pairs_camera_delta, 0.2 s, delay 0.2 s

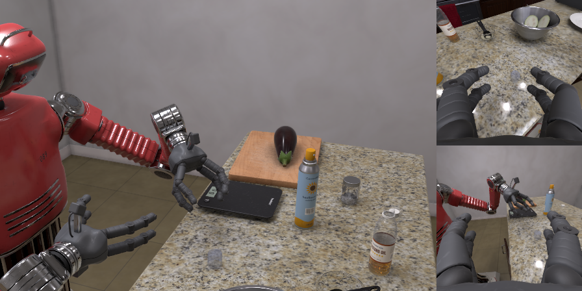R -199 140 932, 37 -31 87, 93 21 -32, 126, tips 18 -74 147, 18 74 147, -18 74 147, -18 -74 147. L -28 125 1141, 44 80 -40, -84 22 -49, 71, tips 18 44 147, 18 -43 147, -18 -43 147, -18 43 147. Camera 1633, 1 -91 -41

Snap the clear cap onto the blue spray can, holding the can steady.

R: position x=+0 y=+0 z=+0 rotation rx=+0.0 ry=+0.0 rz=-0.1 | L: position x=+7 y=+63 z=-35 rotation rx=+4.8 ry=-5.0 rz=+1.4 grip=+1 thumb thumb_x=+0 thumb_y=+0 thumb_z=+0 index index_x=+0 index_y=-1 index_z=+0 middle middle_x=+0 middle_y=-1 middle_z=+0 ring ring_x=+0 ring_y=+1 ring_z=+0
